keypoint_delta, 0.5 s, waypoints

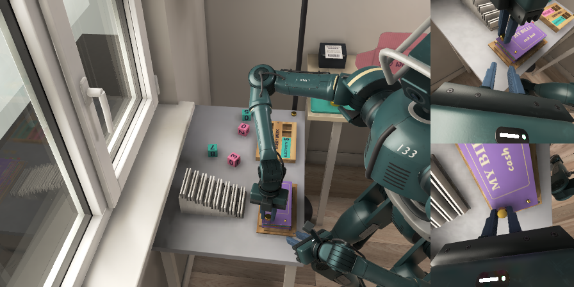R 116 1114 859, 0 100 0, 95 0 -30, 21. L 186 1091 755, -43 57 70, 85 0 52, 25. Base. Camera 1161, -3 68 74, 100 5 0

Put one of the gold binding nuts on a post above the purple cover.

R500504500518500509482500491 L501501499 B500500500
